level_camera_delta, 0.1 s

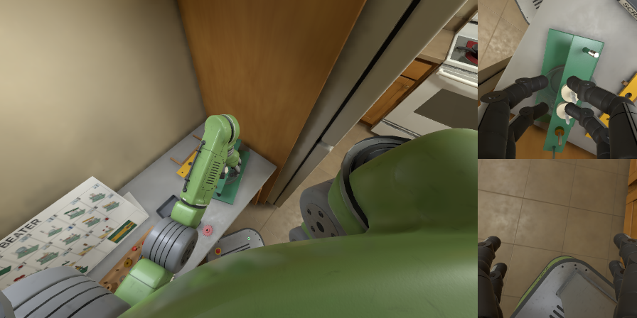R 299 1098 -169, 36 89 -29, -49 -9 -87, 126, tips 18 -74 147, 18 74 147, -18 74 147, -18 -74 147. L -53 585 284, -1 100 1, -99 -1 11, 20, tips 19 18 147, 18 -18 147, -18 -18 146, -18 18 147. Base. Head -20 60. Camera 1660, -1 87 50, 100 1 0

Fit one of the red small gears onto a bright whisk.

R493496500500500498500i500500500m500500500r500500500 L486500499500500498500t500500500i500501500m500500500r500499500 B501502500 E500500
